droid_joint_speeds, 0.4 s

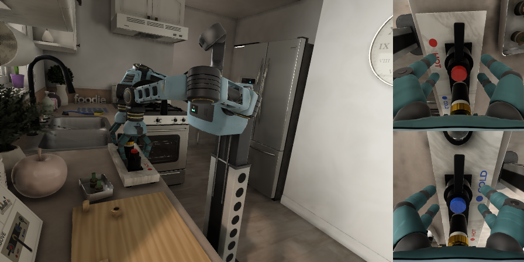R joints 114 44 -118 115 -80 74 69, 423 -157 102, 0 0 -100, -100 5 0, 70, tips 19 -43 131, 19 43 131, -19 43 131, -19 -44 131. L joints 105 22 -107 101 -79 76 70, 433 34 103, 0 0 -100, 99 -10 0, 70, tips 19 43 131, 19 -43 131, -19 -43 131, -19 43 131. Torso joints 754. Base. Camera 677 818 412, -54 -81 -24, -84 53 9

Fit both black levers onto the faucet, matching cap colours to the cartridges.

[0.13, 0.08, 0.09, 0.04, 0.13, 0.15, -0.04, 0.37, 0.000, 0.000, 0.000, 0.000, 0.000, 0.000, 0.000, 0.000, 0.000, 0.000, 0.000, 0.000, 0.11, 0.07, 0.09, 0.05, 0.11, 0.12, -0.01, 0.37, 0.000, 0.000, 0.000, 0.000, 0.000, 0.000, 0.000, 0.000, 0.000, 0.000, 0.000, 0.000, 0.000, 0.000, 0.000, 0.000]
